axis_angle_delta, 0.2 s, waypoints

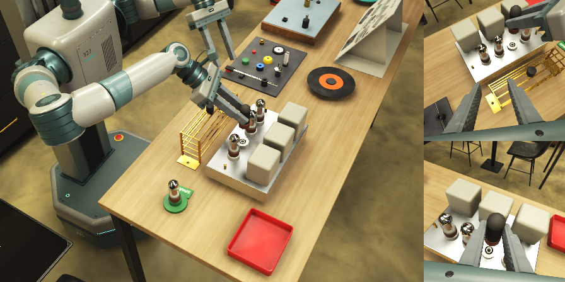R 708 -81 190, 74 19 -64, 25 -97 0, 28. L 570 74 232, 53 -26 -81, -44 -90 0, 48. Base. Camera 1019 -884 1048, -30 59 -75, 89 46 0

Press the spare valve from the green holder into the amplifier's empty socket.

right position: 1.1 -2.3 4.9; rotation: -0.05 0.13 0.99 2.3; gripper: 0.0
left position: 0.0 -2.5 -0.6; rotation: -0.01 0.04 -1.00 1.3
base: 0.0 0.0 0.0
